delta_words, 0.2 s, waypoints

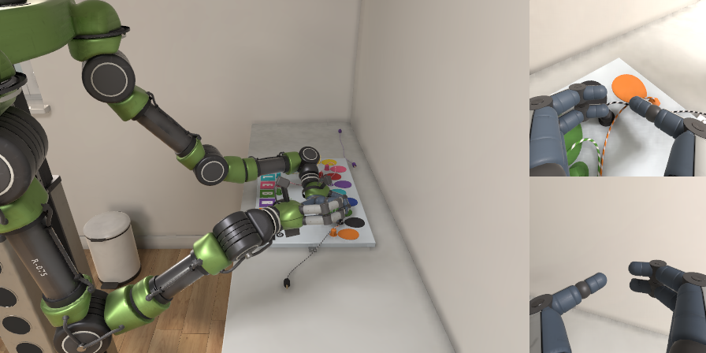R 152 450 671, 98 -18 10, 3 -36 -93, 25, tips 0 -21 130, 12 21 131, -12 21 130. L 226 719 980, 66 50 -57, -69 8 -72, 24, tips 0 22 130, 12 -21 130, -12 -17 128. Base. Camera 1629, -1 50 87, 100 3 0

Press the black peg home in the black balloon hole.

R right 1 down 1 away 1 tipleft 1 open 1t500499500i500500500m500500500 L left 6 down 9 tipnear 1 open 3t500499500i500499500m500496504 B500500500
